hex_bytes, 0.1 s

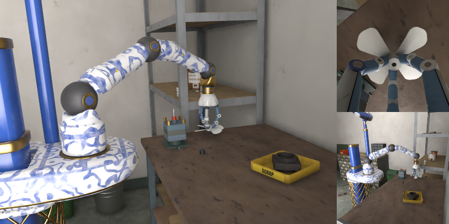R 169 361 1330, 0 100 0, 68 0 -74, 20, tips 0 -16 146, 17 10 147, -15 9 146. Base. Camera 420, -1 21 98, 100 5 0

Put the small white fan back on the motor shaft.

7EE7F36D97FE80581CF7B800800800800800800800800800800800800
